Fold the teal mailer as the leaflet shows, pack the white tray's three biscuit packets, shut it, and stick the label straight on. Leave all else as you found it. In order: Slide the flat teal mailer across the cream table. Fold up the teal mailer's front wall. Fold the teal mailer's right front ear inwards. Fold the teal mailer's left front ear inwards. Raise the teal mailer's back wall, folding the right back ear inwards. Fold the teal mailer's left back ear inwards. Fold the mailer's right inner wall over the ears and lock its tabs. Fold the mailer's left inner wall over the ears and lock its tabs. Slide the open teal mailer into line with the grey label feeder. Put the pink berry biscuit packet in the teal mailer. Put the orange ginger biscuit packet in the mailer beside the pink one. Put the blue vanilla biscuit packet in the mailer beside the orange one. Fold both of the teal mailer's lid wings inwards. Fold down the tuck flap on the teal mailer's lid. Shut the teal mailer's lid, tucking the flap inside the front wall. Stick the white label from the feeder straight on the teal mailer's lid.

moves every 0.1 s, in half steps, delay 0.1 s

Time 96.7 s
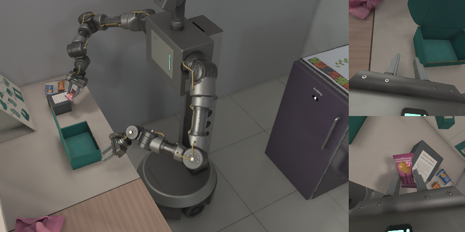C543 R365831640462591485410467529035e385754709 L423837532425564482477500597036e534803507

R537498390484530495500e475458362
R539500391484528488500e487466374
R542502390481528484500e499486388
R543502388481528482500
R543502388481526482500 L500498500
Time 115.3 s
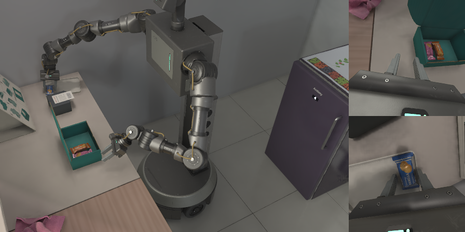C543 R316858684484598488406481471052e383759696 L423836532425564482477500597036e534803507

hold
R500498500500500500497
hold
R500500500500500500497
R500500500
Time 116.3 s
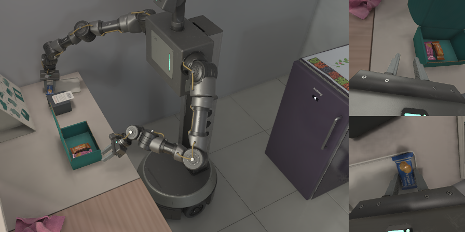C543 R316858684484598488406481471038e383759696 L423836532425564482477500597036e534803507

hold
R500500500500500500497
hold
hold
hold
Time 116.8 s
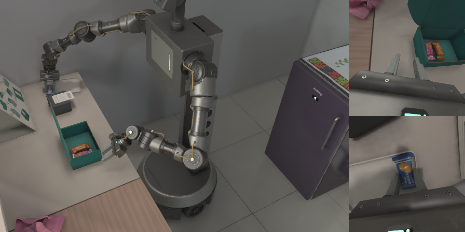C543 R316858684485598488406481471034e383759695 L423836532425564482477500597036e534803507

hold
hold
hold
hold
hold
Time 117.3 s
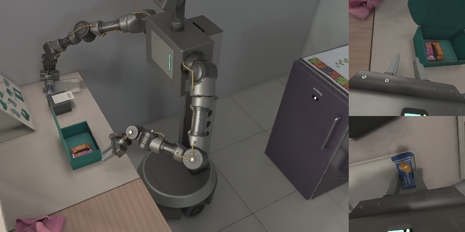C543 R316858684485598488406481471034e383759695 L423836532425564482477500597036e534803507

hold
R502458501501500510500
R500414500502500520500
R504382498502500529500
R512388488502500529500
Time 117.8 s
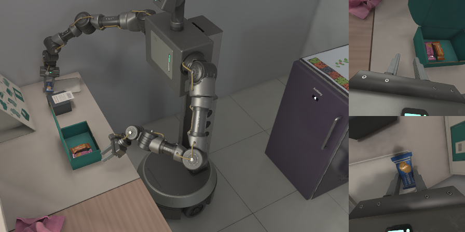C543 R316845684473596489409471470034e384747712 L423836532425564483477500597036e534803507

R529416471498508520500
R544444449494518510500
R562472430489524503500e508486518
R574488418486528501500e501492503
R582496413484528500500
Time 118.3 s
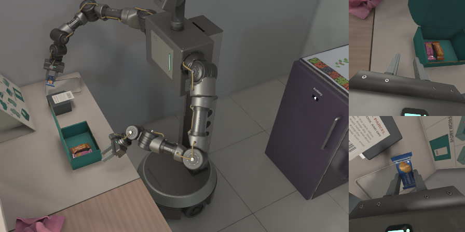C543 R326832674463592489409461483034e388741723 L423836532425564482477500597036e534803507

R582498413484528500500
R581498411485528498500
R583498412485530498500
R583496412485530498500
R582496413484530500500e478510438
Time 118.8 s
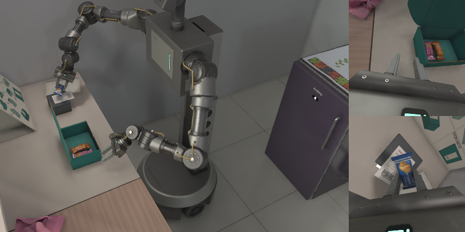C543 R348831650459590487409461514034e385743716 L423836532425564482477500597036e534803507

R580496412486530501500e473508424
R577496413486528501500e475506409
R574498411485530498500e477504393
R565500410484532495500e483506388
R552500408485534491500e489506384
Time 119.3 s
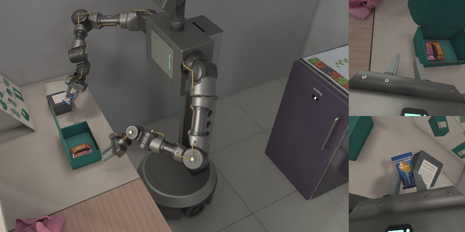C543 R365831631456589486415464538034e380745699 L423836532425564482477500597036e534803507

R541502408485534486500e495498390
R534502404484534484500e501496396
R529502403484534484500
R528502402483534485500
R528504405485534486500
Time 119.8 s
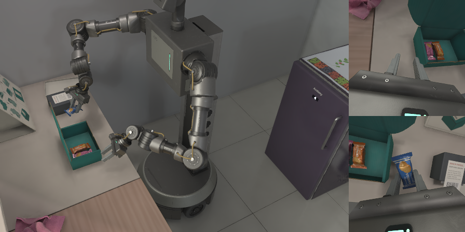C543 R375831605463592485429482568034e380746668 L423836532425564482477500597036e534803507

R529504403485534486500
R530504402484536484500
R525512410486534485500e524516428
R519522421489530484500e526516432
R509548442503520483500
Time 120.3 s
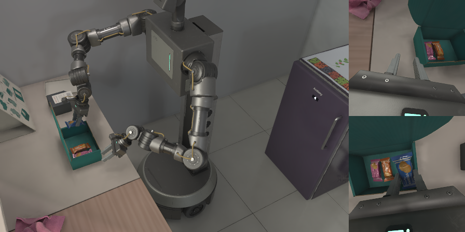C543 R381834582471594485450499587034e386750649 L423837532425564482477500597036e534803507

R500574465518510481500
R496586484525504482500
R493584491521500484500
R495570497513500489500
R497558501507500492500
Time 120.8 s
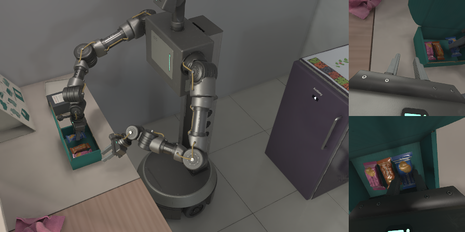C543 R381851577484599500454492588034e395758634 L423837532425564482477500597036e534803507

R498536503
hold
hold
hold
R500498500500500500514
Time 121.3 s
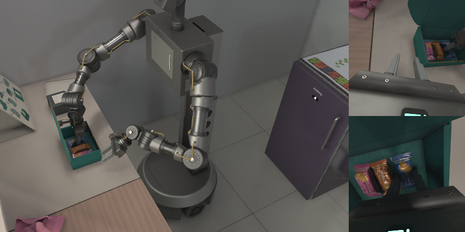C543 R380858577486599502454492588034e399763630 L423836532425564483477500597036e534803507

hold
hold
hold
R502498501499500502500
R505476503491500511500
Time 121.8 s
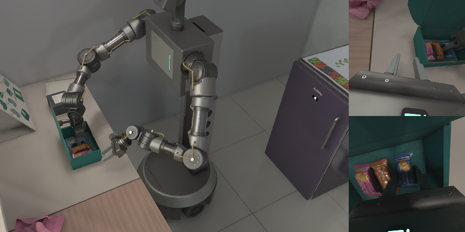C543 R380857577486599502454492588048e399762630 L423836532425564482477500597036e534803507

R509448508482500522504
R512428512475498530500e447468573
R513424513474498531500e457464561
R516424512475498530500
R515426514475498530497
